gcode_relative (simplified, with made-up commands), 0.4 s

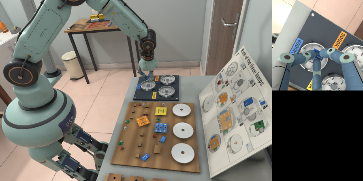R 422 278 64, -13 27 -96, 99 2 -13, 12, tips 0 -13 144, 13 6 145, -13 6 145. Base. Camera 582 -529 617, -23 76 -61, 97 18 -14

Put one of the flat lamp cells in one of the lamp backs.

G91 G1 X0.3 Y1.7 Z-15.3 A-0.2 B0.1 C0.2 S0.0
